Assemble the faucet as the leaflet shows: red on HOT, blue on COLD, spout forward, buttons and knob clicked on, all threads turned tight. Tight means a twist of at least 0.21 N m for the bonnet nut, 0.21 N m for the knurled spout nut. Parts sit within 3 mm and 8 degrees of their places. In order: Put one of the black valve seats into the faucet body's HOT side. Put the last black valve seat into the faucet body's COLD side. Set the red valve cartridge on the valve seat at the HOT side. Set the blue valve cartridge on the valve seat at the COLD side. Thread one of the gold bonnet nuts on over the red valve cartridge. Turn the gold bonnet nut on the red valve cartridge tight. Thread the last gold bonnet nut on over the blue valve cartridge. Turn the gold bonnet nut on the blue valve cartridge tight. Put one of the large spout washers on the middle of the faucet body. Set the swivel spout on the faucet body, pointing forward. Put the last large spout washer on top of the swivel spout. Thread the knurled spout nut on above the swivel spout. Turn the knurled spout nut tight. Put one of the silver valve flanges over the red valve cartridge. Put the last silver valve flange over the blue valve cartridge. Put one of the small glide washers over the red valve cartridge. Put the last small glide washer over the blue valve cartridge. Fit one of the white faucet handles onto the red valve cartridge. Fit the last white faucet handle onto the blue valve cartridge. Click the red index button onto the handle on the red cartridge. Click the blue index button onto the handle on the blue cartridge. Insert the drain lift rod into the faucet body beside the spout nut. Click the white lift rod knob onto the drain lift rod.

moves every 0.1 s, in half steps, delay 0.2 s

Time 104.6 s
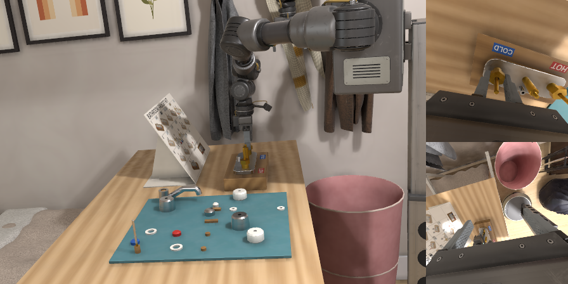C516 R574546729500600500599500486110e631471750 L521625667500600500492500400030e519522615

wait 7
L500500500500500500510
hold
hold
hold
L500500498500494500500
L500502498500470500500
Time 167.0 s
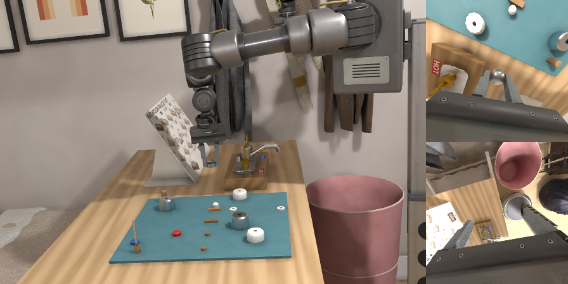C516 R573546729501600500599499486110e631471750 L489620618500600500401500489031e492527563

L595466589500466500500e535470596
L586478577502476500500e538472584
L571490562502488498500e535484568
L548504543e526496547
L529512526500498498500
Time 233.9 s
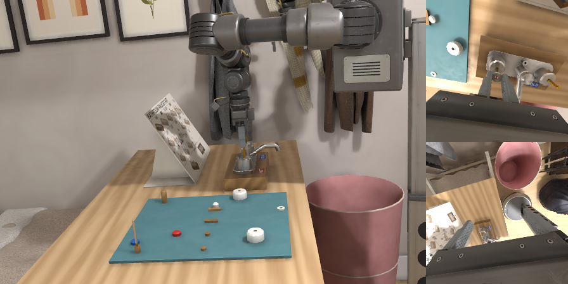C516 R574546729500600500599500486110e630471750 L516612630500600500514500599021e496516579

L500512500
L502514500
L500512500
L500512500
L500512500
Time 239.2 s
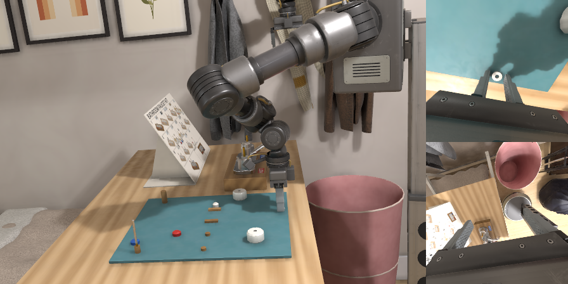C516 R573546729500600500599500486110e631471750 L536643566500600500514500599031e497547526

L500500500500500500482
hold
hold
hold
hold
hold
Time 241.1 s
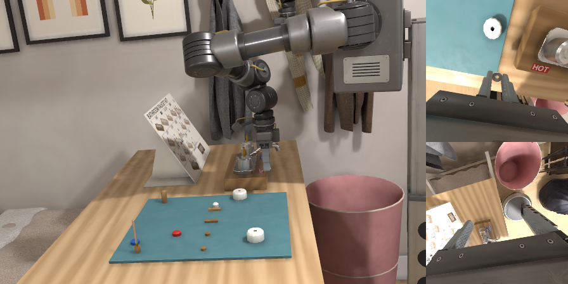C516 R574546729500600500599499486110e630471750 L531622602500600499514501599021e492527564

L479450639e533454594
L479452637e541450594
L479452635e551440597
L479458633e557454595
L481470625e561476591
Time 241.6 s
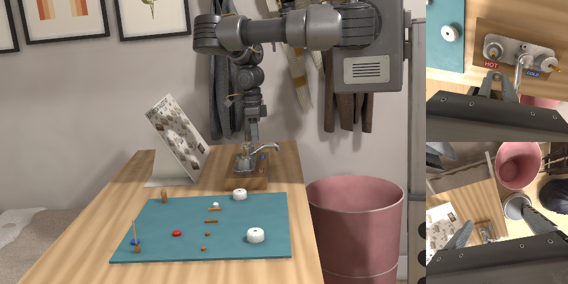C516 R573546729500600500599499486110e631471750 L526610636500600499514501599021e500515588

L484498605e556502577
L486524579e549522563
L490538546e528538538
L495536518e511536517
L498526502e500528504
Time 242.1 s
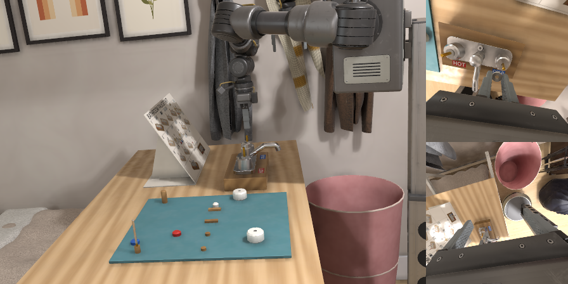C516 R574546729500600500599500486110e631471750 L521605665500600499514501599021e514511609

Le498514500
L500502498
hold
hold
hold
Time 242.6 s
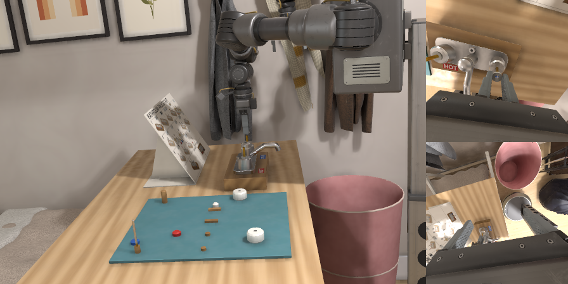C516 R573546729500600500599500486110e631472750 L521610667500600500514500599021e516517611

hold
hold
hold
hold
L500504500
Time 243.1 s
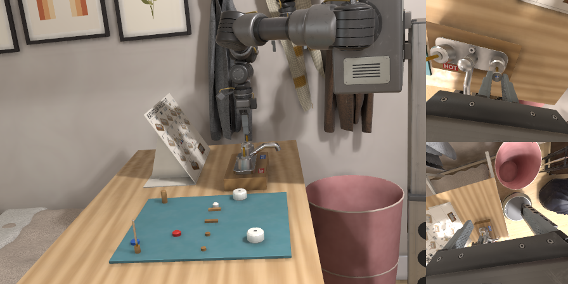C516 R573546729500600500599500486110e631472750 L521610667500600500514500599021e516517611

L500508500
L500512498
L500512498
L500512498
L500512500
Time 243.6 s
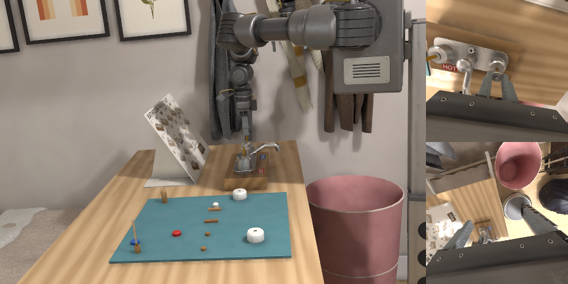C516 R574546729500600500599500486110e631472750 L521612667500600500514500599021e516518612

L500512500
L500514500
L500512500
L500512500
L500512498
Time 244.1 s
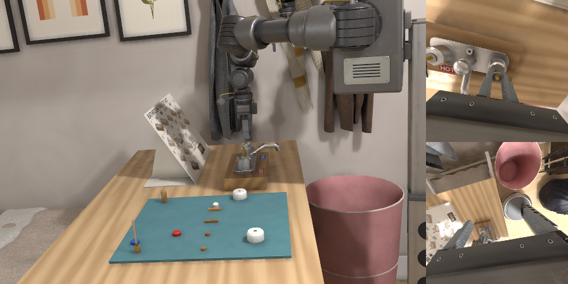C516 R574546729500600500599500486110e631472750 L521615667500600500514500599021e516520612

L500512498
L500512500
L500512500
L502512500
L500512498
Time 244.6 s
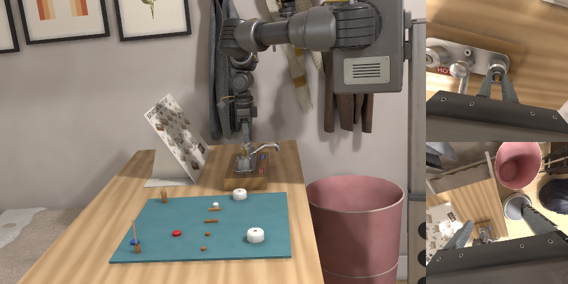C516 R574546729500600500599500486110e631472750 L521618667500600500514500599021e517522612

L500512498
L500512498
L500510500
hold
hold
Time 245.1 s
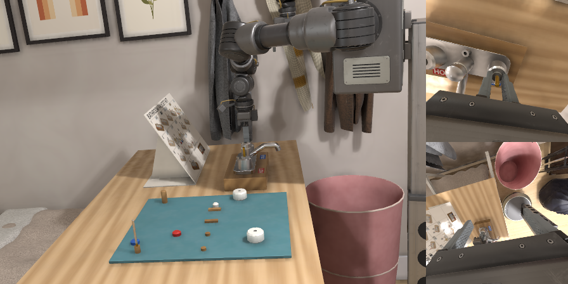C516 R574546729500600500599500486110e631472750 L521621667500600500514500599021e517524612

L500502498500500500510
hold
hold
hold
hold
hold
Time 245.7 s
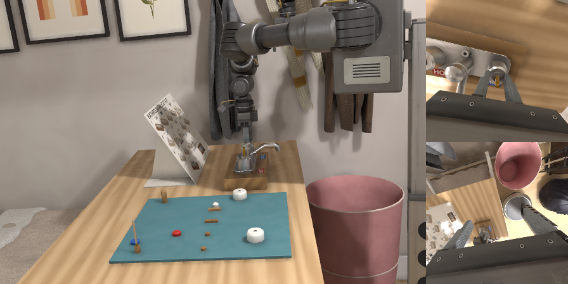C516 R574546729500600500599500486110e631472750 L521622667500600500514500599031e517525613

L500478500
L498452498
L485432489
L469430474
L442450453
L423478434500500500522e447472433
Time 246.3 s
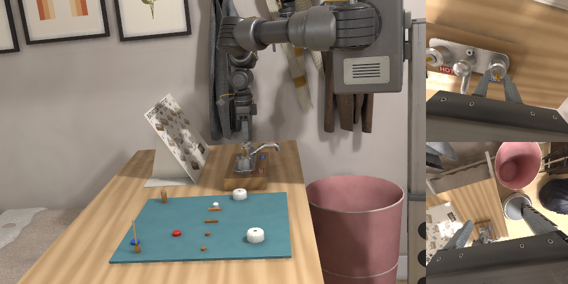C516 R574546729500600500599500486110e631472750 L520614666500600500514500599031e515519611

L418506412e442488419
L429520396e441498407
L456528384e440506393
L481528375e446510387
L503526372e456508390
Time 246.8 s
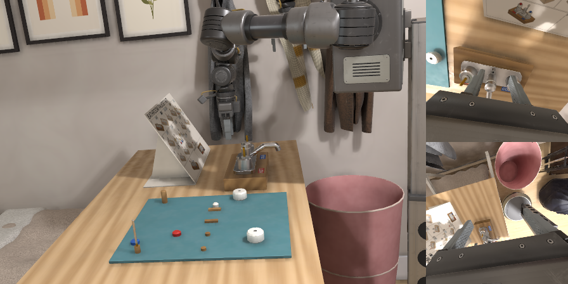C516 R573546729500600500599499486110e631471750 L503610649500600500514500599053e503514594

L517526371e464506392
L525528373
L527534375500500498500
L522542383
L519550397
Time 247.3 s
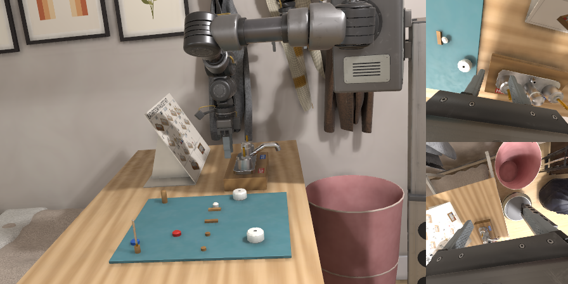C516 R574546729500600500599500486110e630471750 L504616617499600500514500599053e492516566

L516558423
L511558448
L505550474
L503536490
L502520498
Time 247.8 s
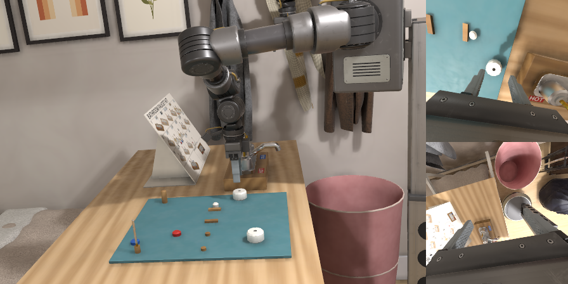C516 R574546728500600500599500486110e630471750 L508629595500600500514500599053e491525547

hold
hold
L500500500
hold
hold
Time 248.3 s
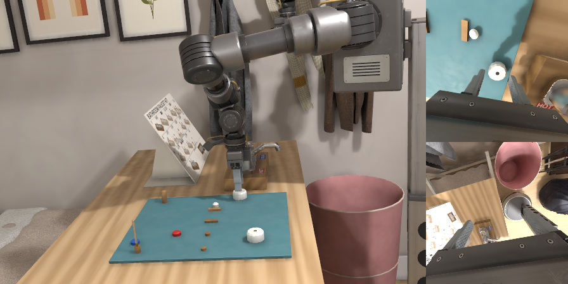C516 R574546729500600500599500486110e630471750 L508634593500600500514500599053e491529546

hold
L500512500
L498522500e502512508
L498530500
L498526500
L500522500
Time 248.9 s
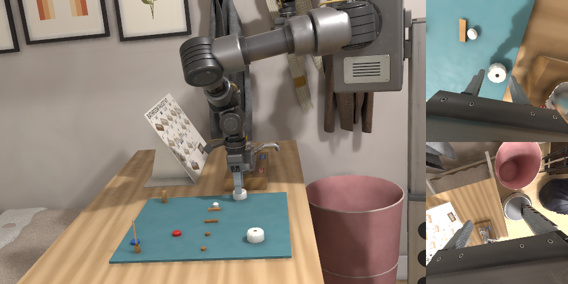C516 R574546729500600500599500486110e630471750 L508637593500600500514500599053e491531547

L500514500
hold
hold
hold
L500500500500500500483
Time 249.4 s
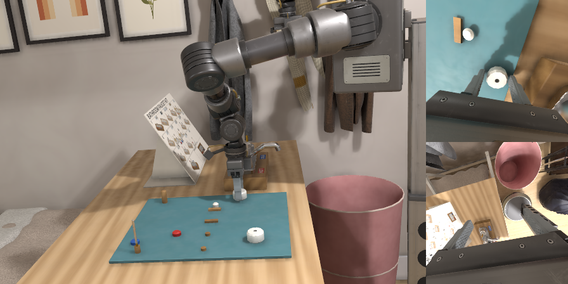C516 R574546729500600500599500486110e631471750 L508641594500600500514500599053e492534548

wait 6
L502500500500500500504
hold
hold
hold
hold
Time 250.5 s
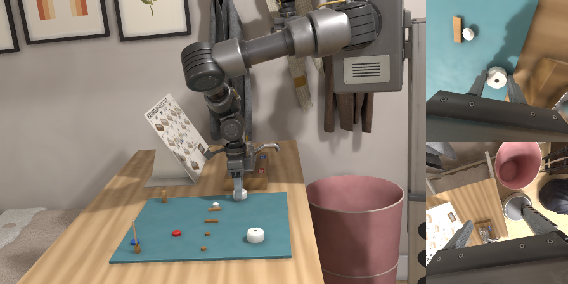C516 R573546729500600500599500486110e631471750 L508641594500600500514500599043e492534548

L500474502
L502446508
L504412530
L511398553e496422546
L518392579
L521402595
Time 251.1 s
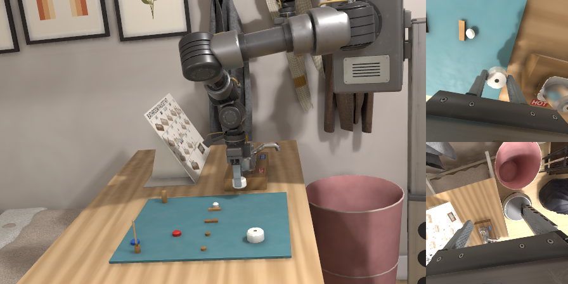C516 R573546728501600500599499486110e630471750 L509626599500600501514499599043e491523551

L523414603
L521428601
L519452589
L516474575
L511502549
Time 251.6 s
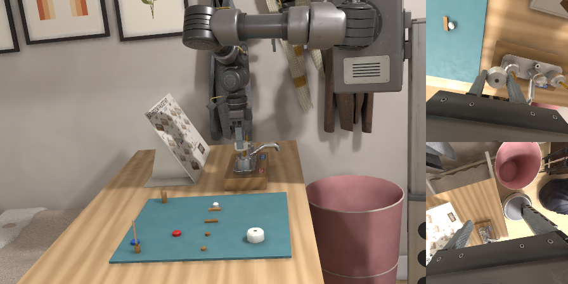C516 R574546729500600500599500486110e631471750 L514607621500600500514500599043e493511568

L505518526
L502518508
hold
L500500498
hold
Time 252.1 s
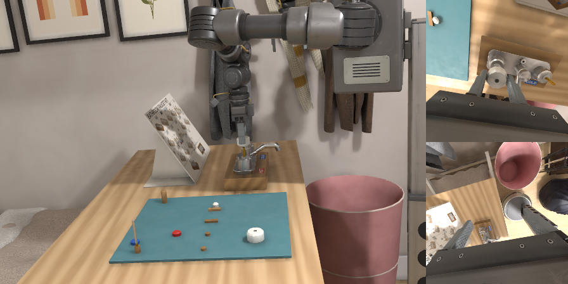C516 R573546729500600500599500486110e631471750 L515608630500600500514500599043e496512579

hold
hold
L500500500
hold
hold
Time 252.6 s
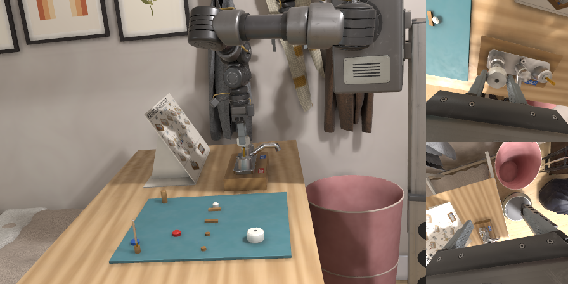C516 R574546729500600500599500486110e631471750 L516608630500600500514500599043e496512579

L500502500
L500506500
L500510500
L500510500e500502502
L500512500e500502502
L500512500
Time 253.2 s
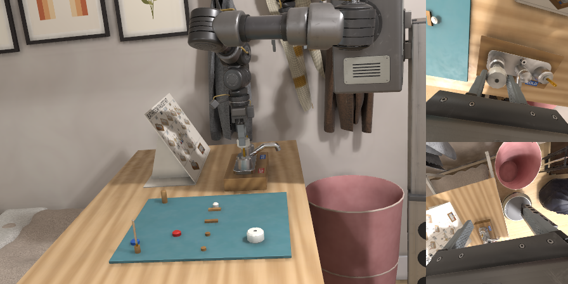C516 R574546729500600500599500486110e631471750 L515610630500600500514500599043e496513579

L500512498
L500510500
L500512500
L500512500
L500512498
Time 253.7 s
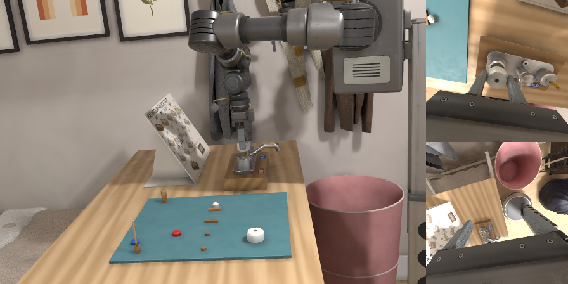C516 R574546729500600500599500486110e631471750 L515613630500600500514500599043e496515580

L500512498
L500512500
L500510500
L500510500
L500512500
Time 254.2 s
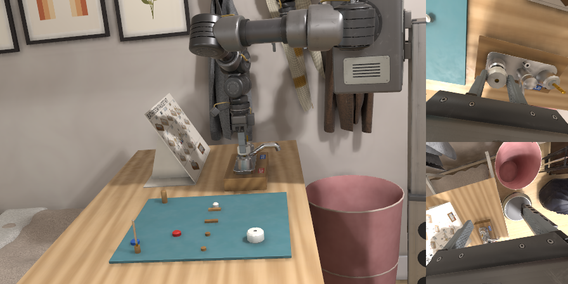C516 R574546729500600500599500486110e631471750 L515616630500600500514500599043e496517580

L500512500
L500508498
hold
hold
L500500500
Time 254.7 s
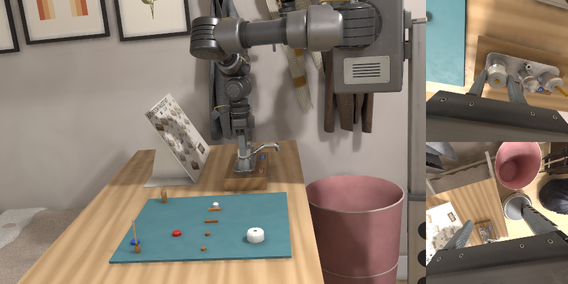C516 R574546729500600500599500486110e631471750 L515618630500600500514500599043e496519580

hold
hold
hold
L500500500500500500510
L500500500500500500509
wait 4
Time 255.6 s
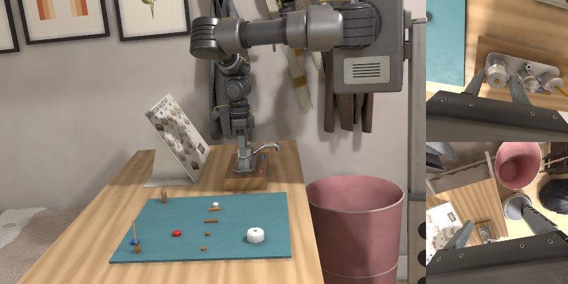C516 R574546729500600500599500486110e631471750 L515618630500600500514500599052e496519580

L500476498
L500454494
L499444478
L501452452
L498474414
L498498384
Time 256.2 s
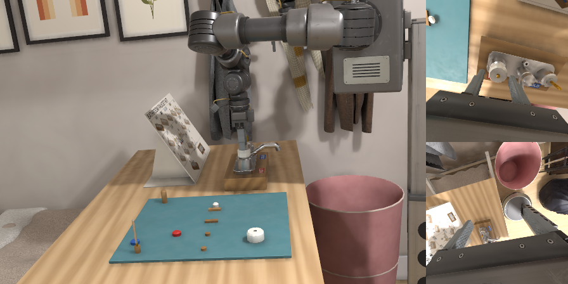C516 R574546729500600500599500486110e631471750 L515610627500600500514500599052e495512575

L497516366e478504385
L497526364e486514383
L499530366e492518377
L501532368
L499532364
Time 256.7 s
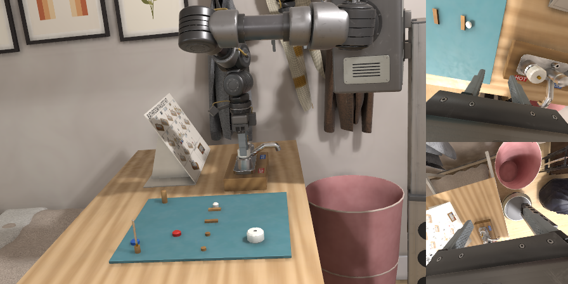C516 R573546728500600500599500486110e631471750 L515611600500600500514500599052e491512553

L499532364
L499532364
L499532366
L499532364e570530343
L499530366e586528348
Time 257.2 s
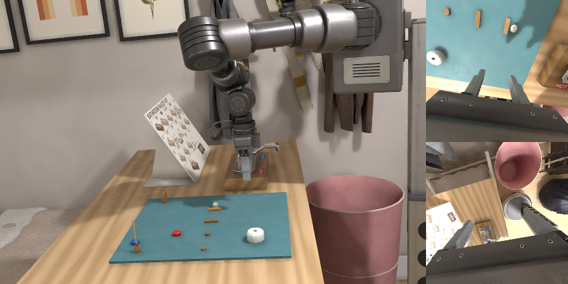C516 R573546729500600500599500486110e631471750 L514619564500600500514500599052e498520510

L499532370e593520363
L498534380
L499534400
L498534420e567518437
L499532450e542518464
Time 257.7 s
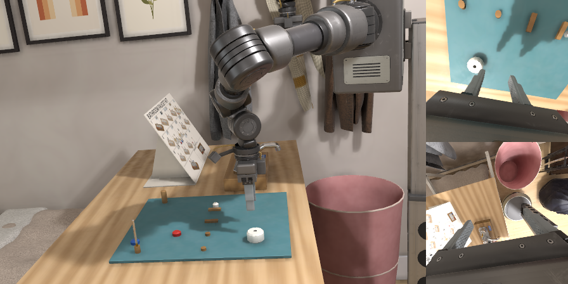C516 R574546728500600500599500486110e631471750 L514628532500600500514500599052e519525479

L500528470e521512483
L499516490
hold
hold
L500500500
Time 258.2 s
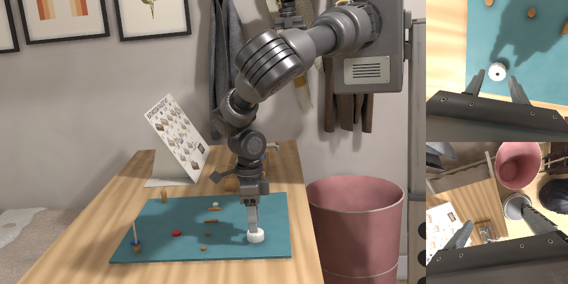C516 R573546729500600500599500486110e631472750 L514634522500600500514500599052e525528474

hold
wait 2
L502512500
L504522500
L504528500
L500526502
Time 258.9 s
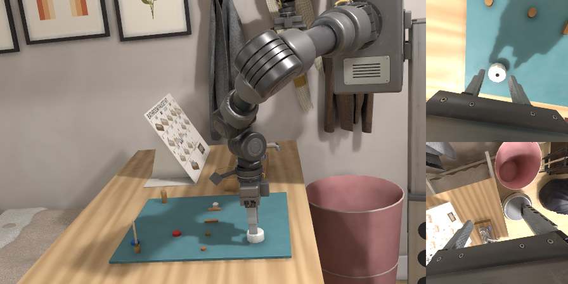C516 R574546729500600500599500486110e631472750 L514636522500600500514500599052e524529474

L500522500
L500514500
L502506500
hold
hold
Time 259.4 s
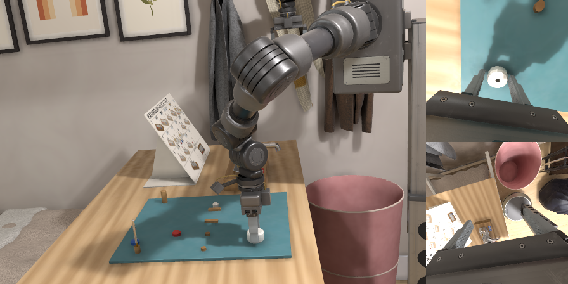C516 R573546729500600500599500486110e631472750 L514641522500600500514500599052e523531476

L500500500500500500484
hold
hold
hold
hold
hold
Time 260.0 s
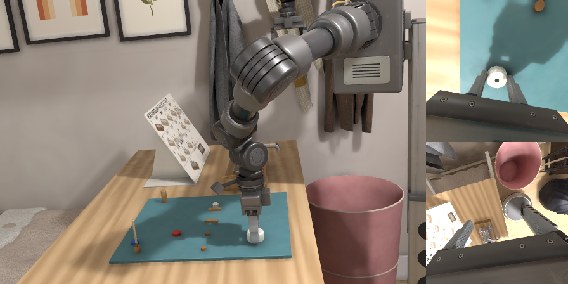C516 R574546729500600500599500486110e631472750 L514641522500600500514500599043e523531476

L502480508
L507458524
L515448563
L525450599e430494568
L529456626e404500607
L531460634e399504633
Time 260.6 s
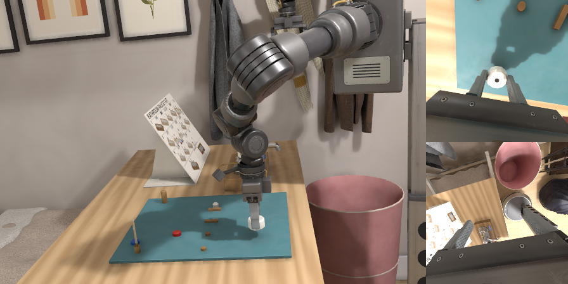C516 R574546728500600500599500486110e631471750 L517632533500600500514500599043e517529482

L533466638e402504659
L533466636e415498678
L535466636e428486687
L535466638e448482690
L535468636e470478685
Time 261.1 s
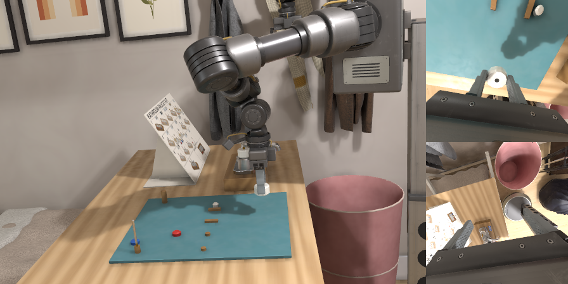C516 R573546729501600500599499486110e631471750 L524624563500600500514500599043e498529511

L535468638e490454690
L535466638e507448679
L531466636e520454657
L527466638e531464636
L517466639
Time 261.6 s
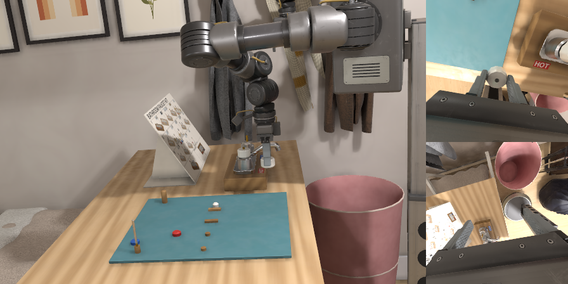C516 R573546729501600500599499486110e630471750 L533616598500600499514501599043e491521559

L503466638
L487466639
L471466637
L461468634
L453472630
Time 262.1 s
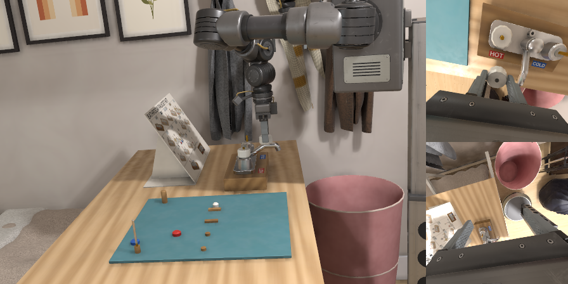C516 R574546729500600500599500486110e630471750 L533607636501600499514501599043e502512591

L454482620
L457498602
L464512582
L475526551
L487530523
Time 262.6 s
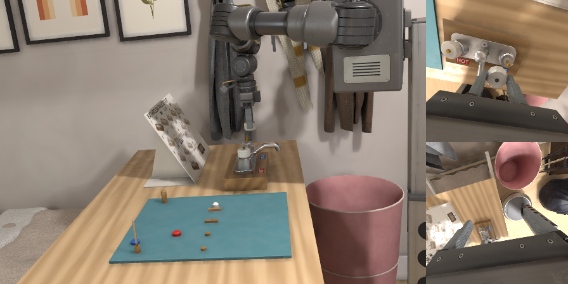C516 R574546729500600500599500486110e630471750 L523604662501600499514501599043e511511605

L494522506
hold
hold
hold
hold
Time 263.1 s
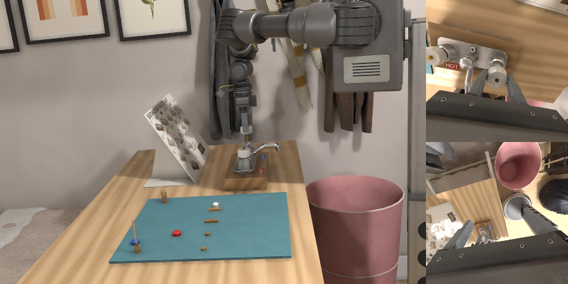C516 R573546729500600500599500486110e630471750 L521608667500600500514500599043e516515611

hold
hold
L500500498
hold
hold
hold
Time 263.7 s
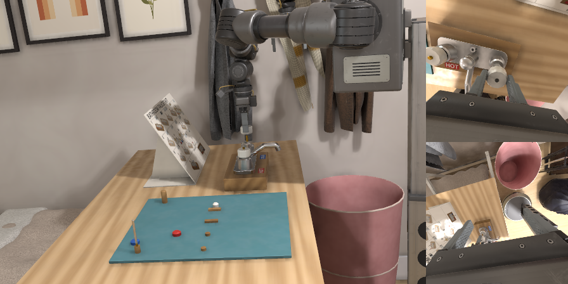C516 R573546729500600500599500486110e630471750 L521608667500600500514500599043e516515611

L500502500
L500506500
L500510498
L500510498
L500512498
L500512500
L500512500
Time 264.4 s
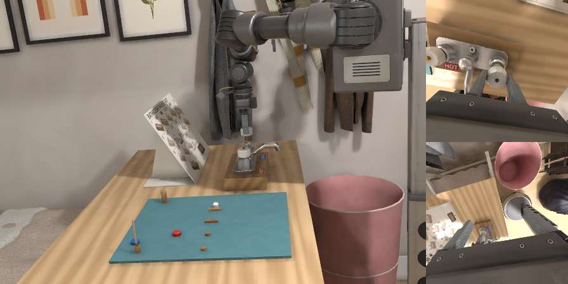C516 R574546729500600500599500486110e630471750 L521610667500600500514500599043e516516611

L500512500
L500510498
L500512498
L500512498
L502512500
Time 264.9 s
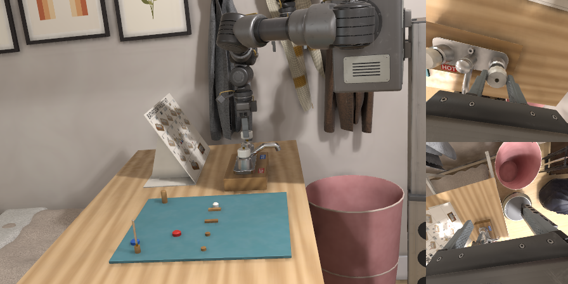C516 R574546729500600500599500486110e630471750 L521613667500600500514500599043e516518612

L502510500
L500510500
L500512498
L500512498
L500512500
